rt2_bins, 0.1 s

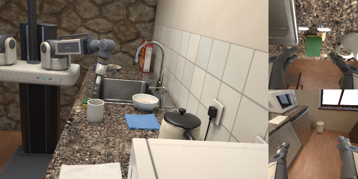R 653 -184 176, 79 36 -50, 40 -92 -3, 126, tips 0 -75 146, 12 74 147, -12 74 147. L 343 447 104, 0 -17 -99, 100 -1 1, 89, tips 0 54 146, 12 -53 147, -12 -53 147. Camera 1507 500 511, -94 13 -32, 9 99 11

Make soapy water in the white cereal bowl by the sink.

0 128 128 128 128 128 128 0 128 128 128 128 128 128 128 128 128 128 127 125 128 128 128 74 128 128 128 128 128 128 128 128 128
